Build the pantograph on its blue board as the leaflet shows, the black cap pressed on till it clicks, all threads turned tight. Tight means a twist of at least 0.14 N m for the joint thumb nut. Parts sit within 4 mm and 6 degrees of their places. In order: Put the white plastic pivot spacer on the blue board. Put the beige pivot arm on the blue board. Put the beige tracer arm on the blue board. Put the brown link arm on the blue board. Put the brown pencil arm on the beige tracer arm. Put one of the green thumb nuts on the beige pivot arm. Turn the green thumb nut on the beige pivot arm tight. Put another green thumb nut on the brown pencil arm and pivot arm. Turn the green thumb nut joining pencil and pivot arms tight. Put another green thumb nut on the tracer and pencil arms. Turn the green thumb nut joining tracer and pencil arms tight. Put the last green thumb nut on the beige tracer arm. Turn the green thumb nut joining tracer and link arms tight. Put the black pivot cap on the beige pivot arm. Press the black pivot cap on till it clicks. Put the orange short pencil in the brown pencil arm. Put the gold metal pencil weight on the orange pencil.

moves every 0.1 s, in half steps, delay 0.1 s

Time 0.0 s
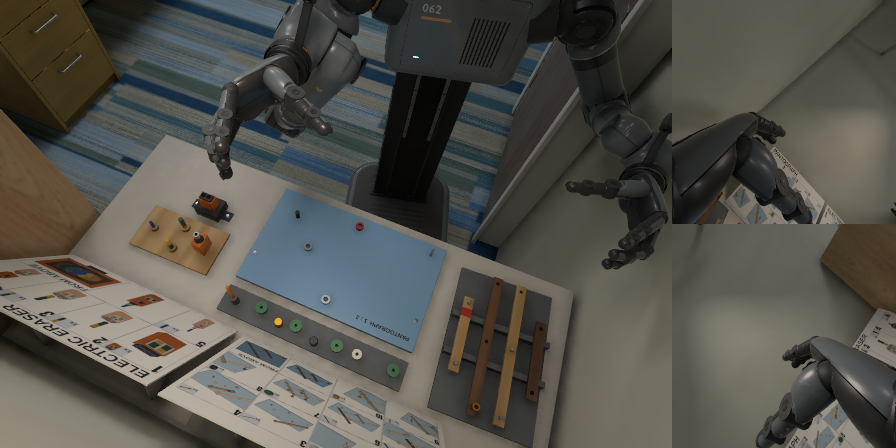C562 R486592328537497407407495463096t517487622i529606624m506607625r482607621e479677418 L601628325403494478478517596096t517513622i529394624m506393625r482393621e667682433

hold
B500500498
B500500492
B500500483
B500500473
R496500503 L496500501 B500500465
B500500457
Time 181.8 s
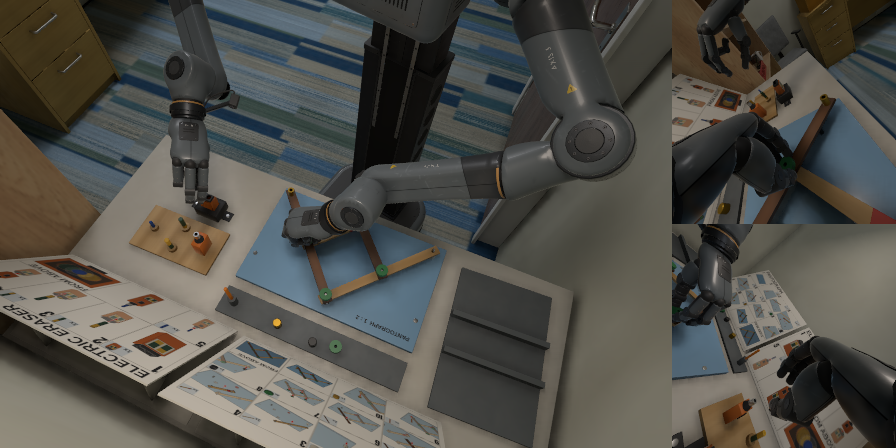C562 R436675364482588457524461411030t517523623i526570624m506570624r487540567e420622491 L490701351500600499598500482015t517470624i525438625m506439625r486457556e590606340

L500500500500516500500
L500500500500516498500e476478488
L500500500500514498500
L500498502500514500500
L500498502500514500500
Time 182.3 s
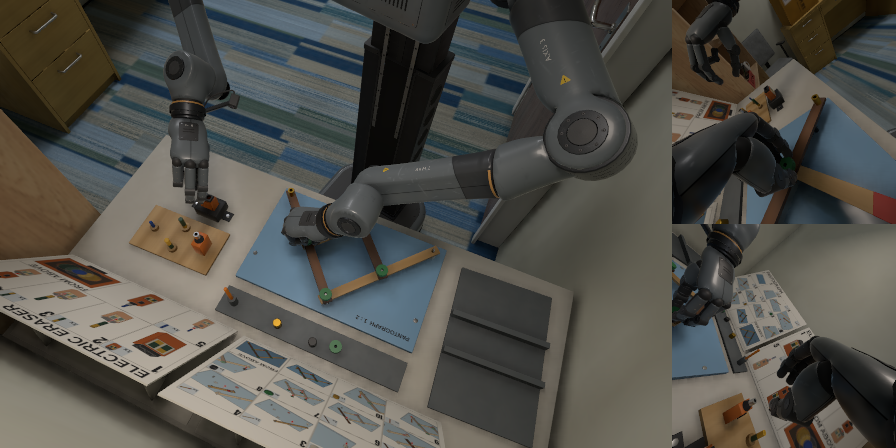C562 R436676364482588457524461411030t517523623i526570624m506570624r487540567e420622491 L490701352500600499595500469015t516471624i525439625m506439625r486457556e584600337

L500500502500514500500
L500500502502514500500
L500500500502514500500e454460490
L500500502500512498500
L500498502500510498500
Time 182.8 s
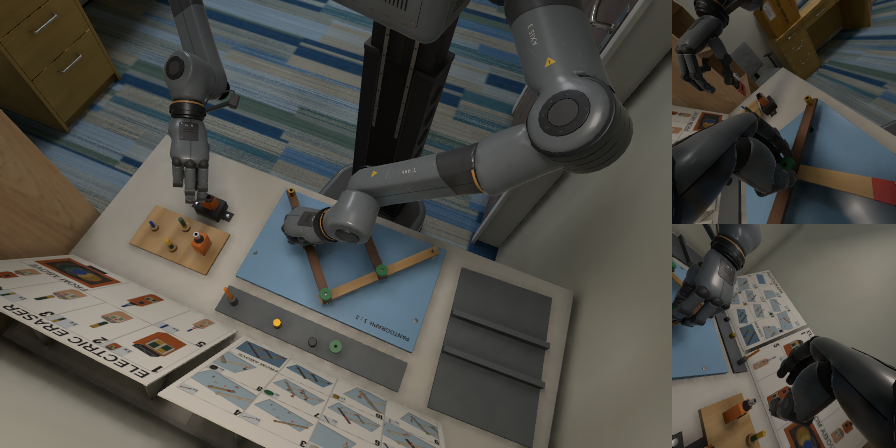C562 R436675364482588457524461411030t517523623i526570624m506570624r487540567e420622491 L490701352500600500590500457015t516471624i525439625m506439625r486457556e574590334

L500498500500508500500
L499500496498506500500
L499502496498508498500
L500500498500508500500e500504500
L500498502502508500500e508510501
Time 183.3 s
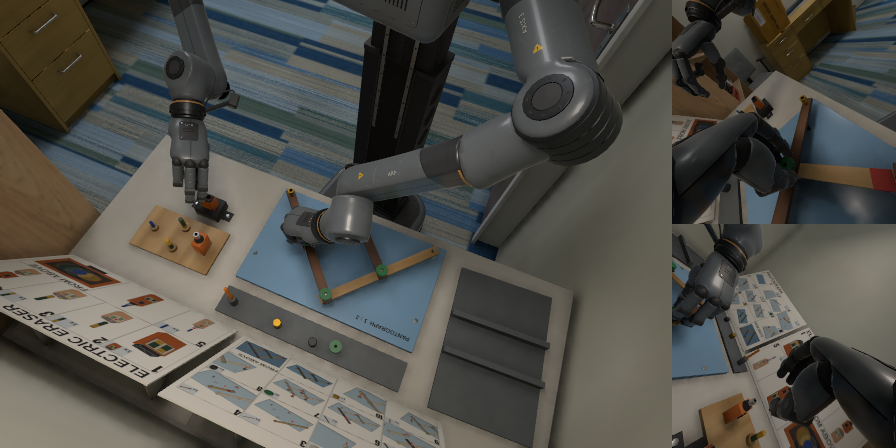C562 R436675364482588457524461411030t517523623i526570624m506570624r487540567e420622491 L490701352500600499587499450015t516471624i525439625m506439625r486457556e568585334

L498500502500510500500e508512501
L498500502500510500500
L500500502500508500500
L500500500500508500500
L500500500500508500500
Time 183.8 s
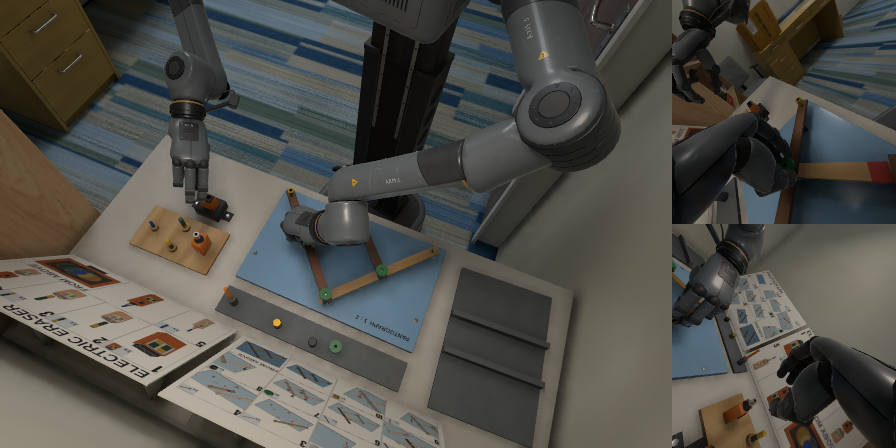C562 R436675364482588457524461411030t517523623i526570624m506570624r487540567e420622491 L490701352500600499582500443015t516471624i525439625m506439625r486457556e570588334

L498500500500508500500
L498500500500510500500
L500500502500510500500
L500500502500508500500
L498500500500508500500
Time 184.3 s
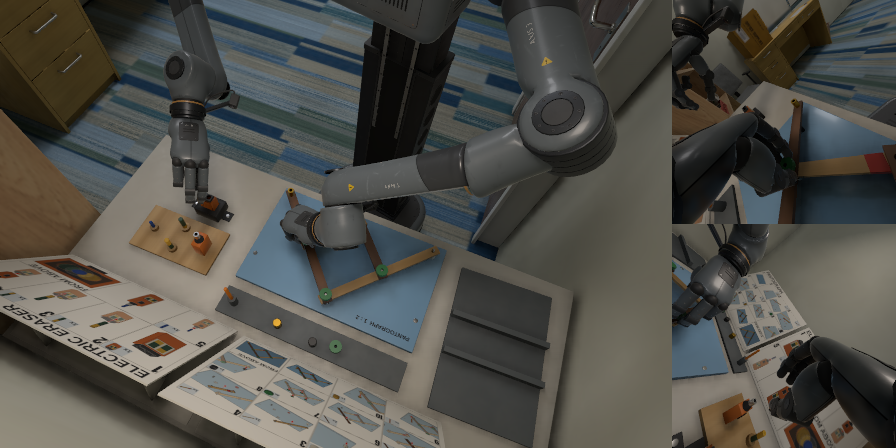C562 R436675364482588457524461411030t517523623i526570624m506570624r487540567e420622491 L490701352500600499577500436015t516471624i525439625m506439625r486457556e572592334

L498500502502510500500
L498500500500532500500
L498500500500560500500
L500500500500574500500
L498500500500578500500
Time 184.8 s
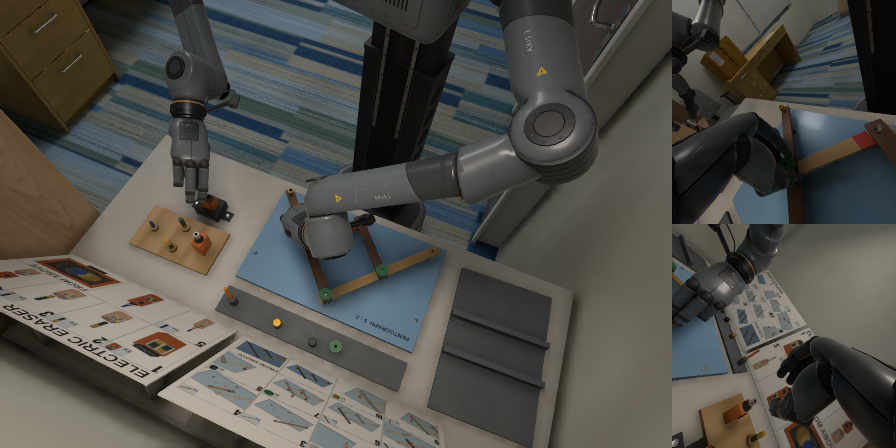C562 R436675364482588457524461411030t517523623i526570624m506570624r487540567e420622491 L490701352500600499553500415015t516471624i525439625m506439625r486457556e570597335

L498500500500578500500e442520508
L498500500500578500500
L498500500500578500500
L498500498500578500500e433508513
L498500498500580498500
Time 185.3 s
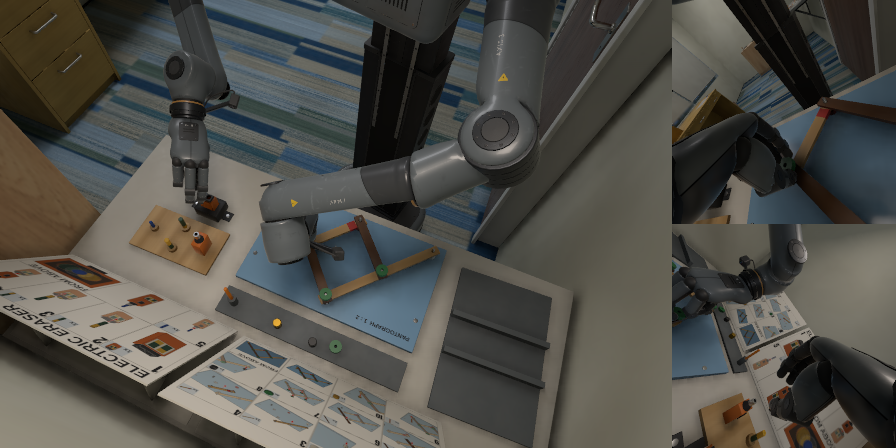C562 R436675364482588457524461411030t517523623i526570624m506570624r487540567e420622491 L490701352498600500484500401015t516471624i525439625m506439625r486457556e557603337

L498500500500576498500
L498500500498552500500
L498500500498522500500
hold
hold
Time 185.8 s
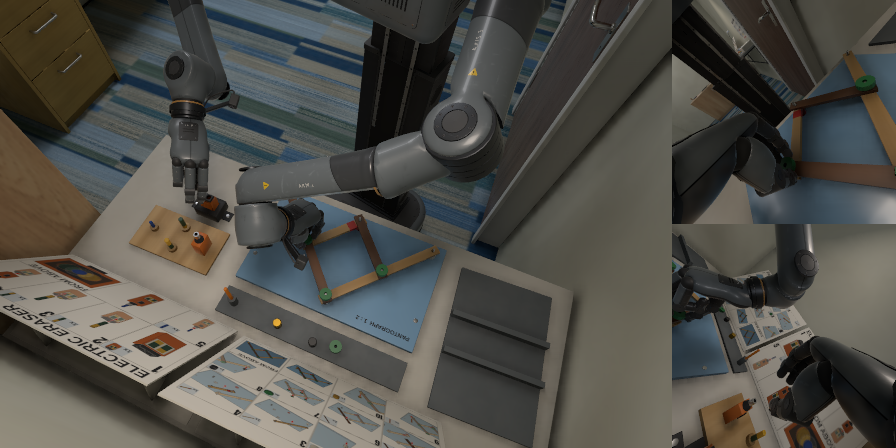C562 R436675364482588457524461411030t517523623i526570624m506570624r487540567e420622491 L490701352499600501442500419015t517471624i525439625m506439625r486457556e546604340

L500502498500498498500t501484495i499509497m500508496
L502504498500496498500t500493499i500504499m500503499
L502502500500492500500t500501500i500499500m500499500
L500500500500484500500t500501500i500499500m500499500e510492496
L500496498500464500500t500501500i500498500m500498500
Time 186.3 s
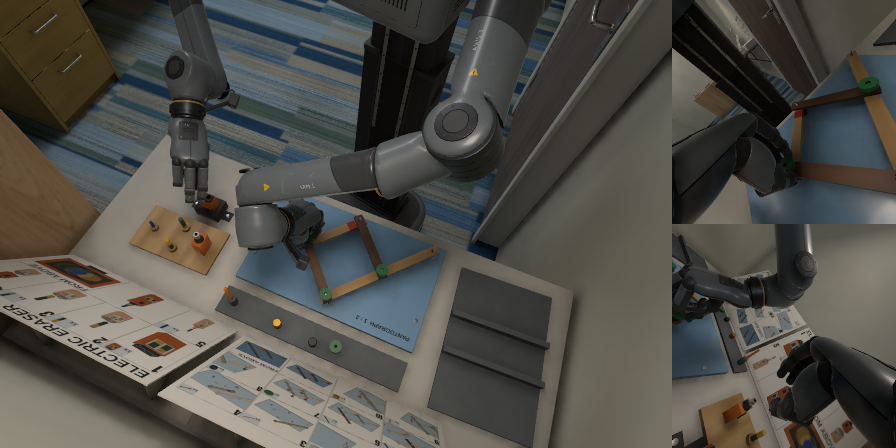C562 R436675364482588457524461411030t517523623i526570624m506570624r487540567e420622491 L490701352499600500446500416018t516472624i525438625m506438625r486457556e546605340

L502492498500442500500t500502500i500498500m500498500
L502494500500416500500t500504500i500496500m500496500r500500501e566488481
L500496502500396500500t501505499i501494499m500493499r500501505
L502498502500390500500t501502499m500495499r500503506e591478484
L502498502500390502500i500498500r500502507
